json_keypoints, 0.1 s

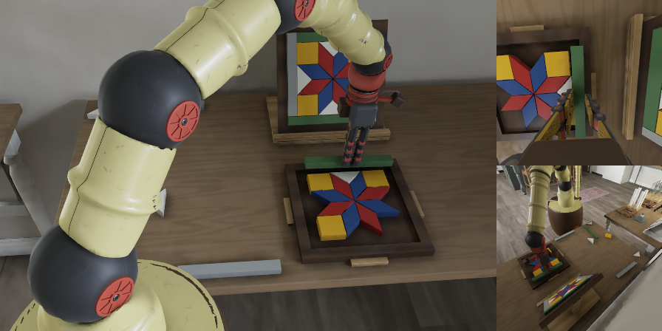R 522 -495 74, 0 1 -100, 100 -3 0, 24. Base. Camera -317 -177 870, 72 -6 -70, -8 -100 0
{"arm": {"points": [521.8, -496.0, 193.8, 500.1, -494.7, 73.8, 543.8, -495.9, 73.8]}, "base": [0.0, 0.0, 0.000]}

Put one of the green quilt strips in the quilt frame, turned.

{"arm": {"points": [521.3, -498.9, 194.0, 503.2, -497.9, 74.0, 539.3, -498.2, 74.0]}, "base": [0.0, -0.1, 0.000]}
